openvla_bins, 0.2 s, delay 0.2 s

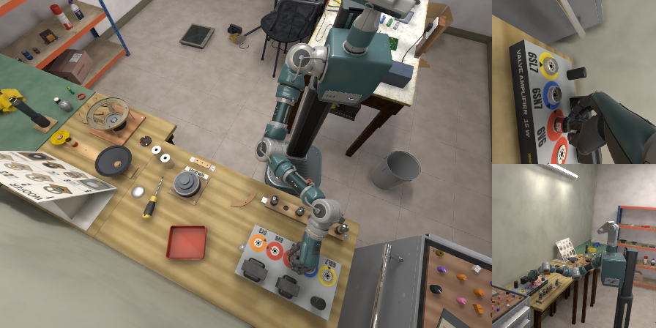R 160 324 747, -55 47 68, 16 87 -47, 16, tips 8 29 123, 22 63 125, 5 58 124, -10 43 55, -22 42 51. Base. Camera 891, 1 -44 -90

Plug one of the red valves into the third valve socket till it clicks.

128 126 125 128 128 128 5 128 124 130 128 129 129 128 130 129 128 128 128 128 128 128 128 128 128
